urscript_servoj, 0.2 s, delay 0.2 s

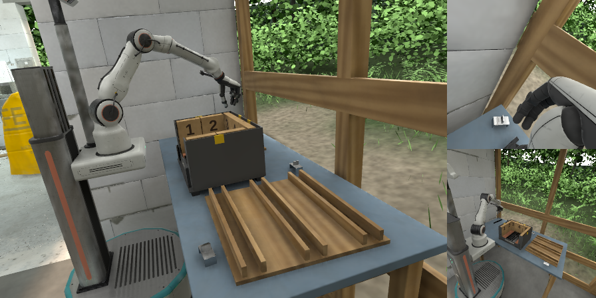R joints -25 33 83 8 27 -16, 726 375 185, 1 14 -99, 90 43 7, 36, tips 21 38 177, 34 95 178, 9 95 178, -14 57 94, -30 55 85. Torso joints 470. Base. Camera 270 -1287 475, 21 92 -32, 96 -26 -11
servoj([-0.4405, 0.5678, 1.4571, 0.1393, 0.4705, -0.2878])
rq_move(188)
set_thumb([0.021, 0.038, 0.177])
set_index([0.034, 0.095, 0.178])
set_middle([0.009, 0.095, 0.178])
set_ring([-0.014, 0.057, 0.094])
set_little([-0.030, 0.055, 0.085])
set_torso([0.470])
set_base([0.000, 0.000, 0.0000])

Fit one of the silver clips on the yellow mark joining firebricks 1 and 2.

servoj([-0.4385, 0.5663, 1.4591, 0.1473, 0.4694, -0.2946])
set_thumb([0.020, 0.038, 0.177])
set_little([-0.030, 0.055, 0.084])
set_base([0.000, 0.036, 0.0002])
